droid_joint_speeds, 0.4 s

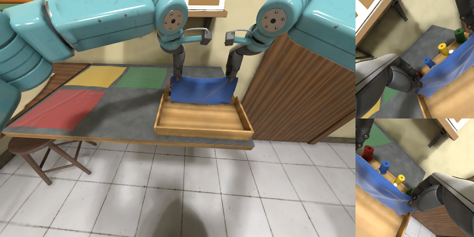R joints 122 33 -80 89 68 -85 55, 683 -154 137, 0 -1 -100, 100 1 0, 0, tips 15 40 124, 21 53 125, 4 53 123. L joints 129 14 -91 78 73 -81 66, 682 35 136, 0 0 -100, -100 -1 0, 0, tips 16 -39 125, 21 -54 125, 4 -53 124. Torso joints 84. Base. Head 4 46. Camera 260 6 352, 69 5 -72, 7 -100 0

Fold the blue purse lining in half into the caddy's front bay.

[-0.10, 0.15, -0.03, 0.38, -0.18, 0.04, 0.25, 1.00, 0.000, 0.000, 0.000, 0.000, 0.000, 0.000, 0.000, 0.000, 0.000, -0.05, 0.12, -0.06, 0.40, -0.20, 0.02, 0.30, 1.00, 0.000, 0.000, 0.000, 0.000, 0.000, 0.000, 0.000, 0.000, 0.000, 0.000, 0.000, 0.000, 0.000, 0.00, 0.00]
